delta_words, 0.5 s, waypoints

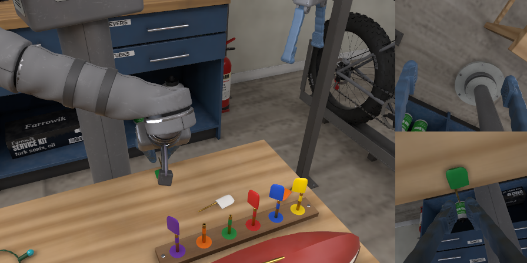R -89 504 617, -16 82 55, -96 0 -28, 13. L 266 337 824, 0 100 0, -71 0 -70, 124. Camera 532, 0 58 81, 100 0 0

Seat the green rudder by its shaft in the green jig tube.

R right 1 down 4 away 2 tipaway 8 tipleft 2 L right 0 tipaway 0
